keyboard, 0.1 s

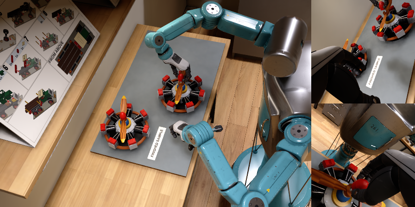R 22 1246 1055, 0 100 0, 90 0 -44, 19, tips 16 30 124, 21 64 126, 4 65 125. L 19 1212 707, 0 100 -1, 60 -1 -80, 63, tips 15 -8 124, 21 -86 125, 4 -86 126. Base. Camera 1427, -6 81 59, 100 7 0

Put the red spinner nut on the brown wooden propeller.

R> f2 x15
